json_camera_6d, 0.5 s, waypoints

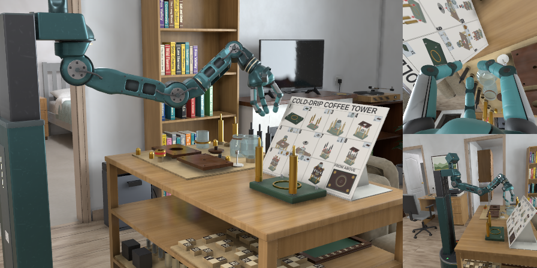R 238 -85 1779, 26 96 14, -87 17 46, 35, tips 0 -26 152, 22 13 153, -22 13 152. Base. Camera 1273, -1 -98 -18
{"arm": {"position": [0.238, -0.085, 1.779], "rotation": [-0.419, 0.236, -0.877, -0.871, 0.167, 0.461], "gripper": 0.035, "thumb": [0.000, -0.026, 0.152], "index": [0.022, 0.013, 0.153], "middle": [-0.022, 0.013, 0.152]}, "base": [0.000, 0.000, 0.000]}

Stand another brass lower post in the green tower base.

{"arm": {"position": [0.210, -0.108, 1.988], "rotation": [0.035, 0.266, -0.963, -0.955, 0.292, 0.046], "gripper": 0.035, "thumb": [0.000, -0.025, 0.152], "index": [0.022, 0.013, 0.153], "middle": [-0.022, 0.013, 0.152]}, "base": [0.000, 0.000, 0.000]}
